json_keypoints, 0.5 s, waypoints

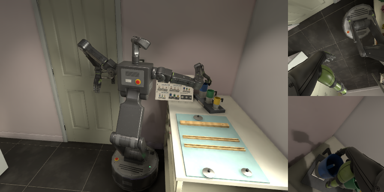R 435 -618 167, 1 0 -100, 38 -92 0, 94, tips 15 -8 124, 24 101 125, 7 102 125, -10 41 65, -22 40 58. L 24 379 162, -88 -37 -30, -21 -25 94, 96, tips 15 12 123, 21 -106 124, 4 -106 125, -13 -107 122, -28 -104 102. Base. Camera -1320 -438 785, 88 23 -42, 27 -96 2
{"right": {"points": [433.9, -618.1, 286.6, 412.8, -565.0, 166.7, 456.3, -670.3, 166.6], "thumb": [15.0, -7.5, 124.0], "index": [23.7, 101.0, 125.4], "middle": [6.5, 101.7, 124.9], "ring": [-10.3, 41.1, 65.1], "little": [-21.6, 39.7, 58.3]}, "left": {"points": [130.1, 423.1, 197.2, 12.1, 364.2, 216.4, 36.6, 393.7, 106.9], "thumb": [15.0, 12.0, 123.1], "index": [21.1, -105.7, 124.2], "middle": [4.0, -106.2, 125.3], "ring": [-12.5, -106.9, 121.5], "little": [-28.1, -104.4, 102.2]}, "base": [0.0, 0.0, 0.000]}

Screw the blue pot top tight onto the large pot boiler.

{"right": {"points": [434.3, -618.9, 313.4, 406.3, -568.8, 193.5, 463.5, -667.7, 193.3], "thumb": [15.3, -8.5, 124.0], "index": [23.6, 101.0, 125.5], "middle": [6.5, 101.8, 124.9], "ring": [-10.3, 40.1, 65.8], "little": [-21.3, 38.6, 59.8]}, "left": {"points": [130.5, 423.3, 197.2, 12.5, 364.5, 216.4, 37.0, 394.0, 106.9]}, "base": [-0.2, 0.1, 0.000]}
